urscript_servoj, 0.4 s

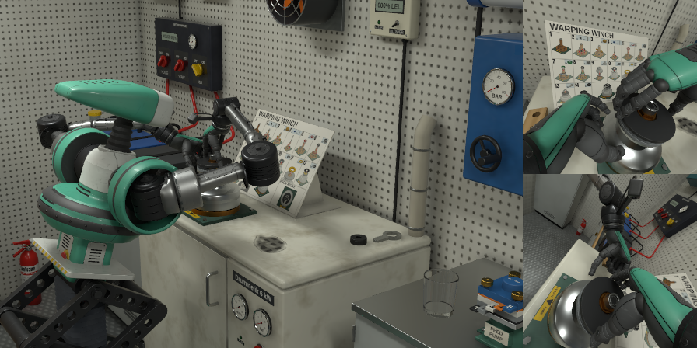R joints 120 23 -78 99 101 -66 -2, 475 104 984, 8 1 -100, 18 98 2, 96, tips 15 -15 122, 21 106 124, 4 107 125, -13 100 122, -28 101 104. L joints 54 95 -27 133 106 -38 53, 477 174 946, -2 -72 -70, -100 1 2, 44, tips 15 -6 124, 15 -87 125, 7 -43 74, -10 -40 66, -21 -39 60. Torso joints 121. Base. Camera -661 -1765 1595, 55 78 -29, 82 -58 0
servoj([2.0858, 0.3970, -1.3569, 1.7201, 1.7652, -1.1573, -0.0369]) # right
rq_move(0) # right
set_thumb([0.015, -0.015, 0.122]) # right
set_index([0.021, 0.106, 0.124]) # right
set_middle([0.004, 0.107, 0.125]) # right
set_ring([-0.013, 0.100, 0.122]) # right
set_little([-0.028, 0.101, 0.104]) # right
servoj([0.9356, 1.6660, -0.4781, 2.3143, 1.8432, -0.6719, 0.9262]) # left
rq_move(137) # left
set_thumb([0.015, -0.006, 0.124]) # left
set_index([0.015, -0.087, 0.125]) # left
set_middle([0.007, -0.043, 0.074]) # left
set_ring([-0.010, -0.040, 0.066]) # left
set_little([-0.021, -0.039, 0.060]) # left
set_torso([0.121])
set_base([0.000, 0.000, 0.0000])

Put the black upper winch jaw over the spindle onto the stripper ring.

servoj([2.0859, 0.3965, -1.3576, 1.7195, 1.7653, -1.1587, -0.0370]) # right
set_thumb([0.015, -0.018, 0.121]) # right
set_index([0.021, 0.108, 0.123]) # right
set_middle([0.004, 0.110, 0.124]) # right
set_ring([-0.013, 0.104, 0.122]) # right
set_little([-0.028, 0.102, 0.103]) # right
set_ring([-0.010, -0.040, 0.065]) # left
set_little([-0.021, -0.039, 0.059]) # left
set_base([0.000, 0.000, -0.0004])
